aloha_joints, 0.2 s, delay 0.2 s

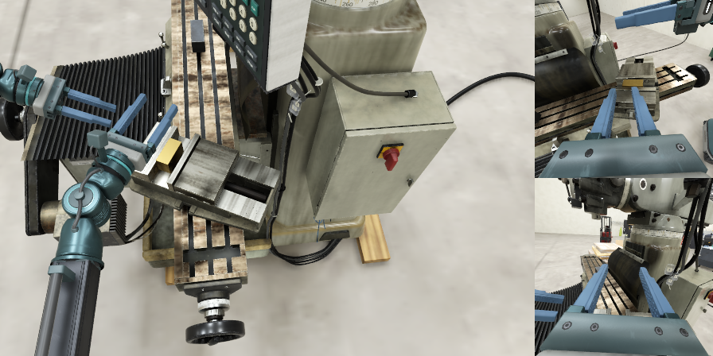R joints -42 183 213 -89 -25 -90, 872 433 274, 96 29 -1, 29 -96 0, 58. L joints 41 232 237 68 -98 81, 826 560 187, 51 -78 -37, -86 -51 -10, 28. Torso joints 888. Camera 584 -29 898, 41 27 -87, 61 -79 5
[0.720, 0.232, 0.237, 1.190, -1.705, 1.407, 0.35, -0.732, 0.183, 0.213, -1.561, -0.439, -1.579, 0.72, 0.888]

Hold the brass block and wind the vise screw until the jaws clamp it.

[0.720, 0.232, 0.237, 1.196, -1.706, 1.407, 0.35, -0.731, 0.183, 0.213, -1.573, -0.439, -1.568, 0.72, 0.840]
